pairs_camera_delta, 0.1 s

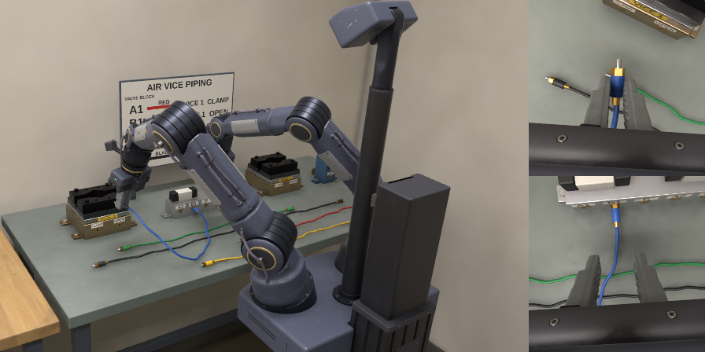R -175 21 1811, -28 74 61, 80 -17 57, 32. L -397 75 1625, -35 78 52, 55 -27 79, 12. Base. Camera 861, 7 -92 -38

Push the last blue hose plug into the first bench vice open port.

R: position x=+0 y=+0 z=+0 | L: position x=+0 y=+14 z=+35 rotation rx=-0.5 ry=+8.5 rz=+3.4 grip=-12 | base forward=+0 left=+0 turn_left=+0.0
